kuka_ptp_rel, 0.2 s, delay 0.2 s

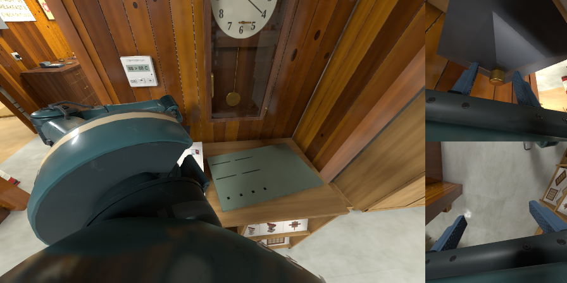R joints 94 5 75 113 81 101 61, 230 -541 1137, 0 0 -100, 0 100 0, 110. L joints 102 122 -113 105 -129 73 -99, 191 698 976, 1 49 -87, -100 3 0, 60. Torso joints 480. Base. Head 59 41. Camera 73 73 1416, 39 64 -66, 86 -52 0

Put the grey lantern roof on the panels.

R: PTP_REL {A1 0.01, A2 0.11, A3 0.06, A4 -0.05, A5 0.03, A6 -0.02, A7 -0.05}
L: PTP_REL {A1 0.93, A2 0.93, A3 2.07, A4 1.70, A5 0.23, A6 2.92, A7 -1.08}
L: GRIP(80.0)
